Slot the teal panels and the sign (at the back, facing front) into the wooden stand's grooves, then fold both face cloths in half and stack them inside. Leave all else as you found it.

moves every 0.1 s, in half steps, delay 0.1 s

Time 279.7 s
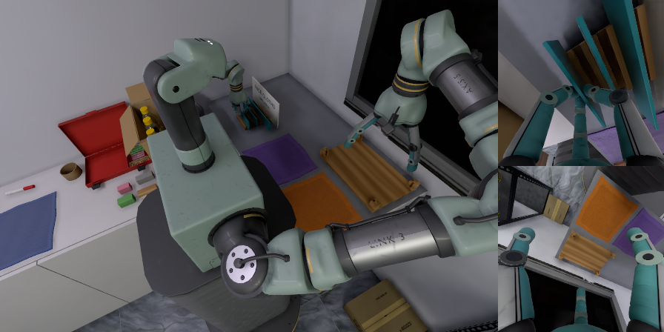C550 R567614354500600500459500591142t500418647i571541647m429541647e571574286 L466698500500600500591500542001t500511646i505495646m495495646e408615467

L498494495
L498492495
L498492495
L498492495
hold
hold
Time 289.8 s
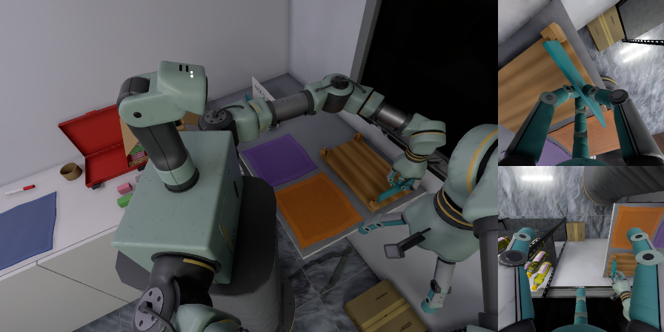C550 R556614289500600500510500599142t500418647i571541647m429541647e526574228 L608692374501600498542498409001t500511646i505496646m494496646e548615410

L496520498t503476485
L496526498t503476485
L496528500t503476485i481518483
L498524499t502481488i483513487m514512489
L496518498t501492496i494506496m505506496
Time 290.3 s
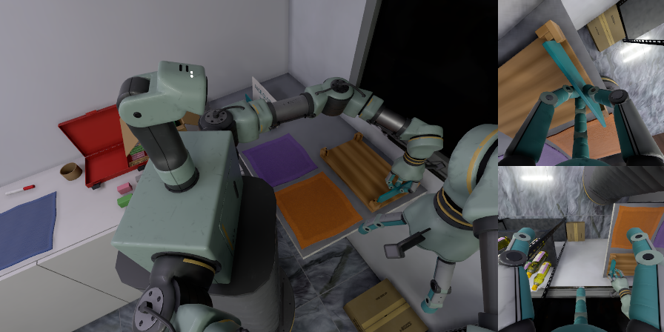C550 R556614289500600500510500599142t500418647i571541647m429541647e526574228 L608697374500600498542498409001t500511646i506495646m494495646e548618409

L496512498t500501500i501500500m499500500
Lt500502500i502499500m498499500
Lt500503500i503499500m497499500
Lt500503500i504499500m497499500
Lt500511500i513494500m487494500
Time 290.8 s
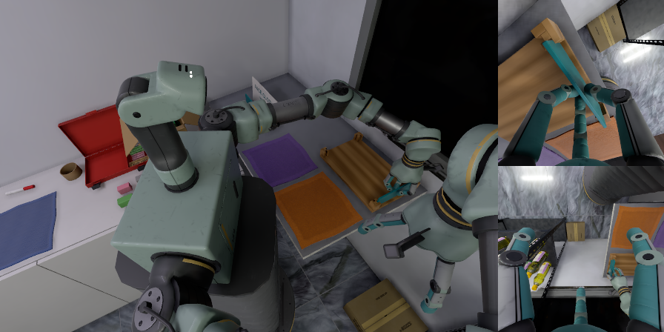C550 R556614289500600500510500599142t500418647i571541647m429541647e526574228 L608699374501600498542498409010t500516647i509493646m491493646e548619409

Li513494500
Lt500506500i510495500
hold
hold
hold
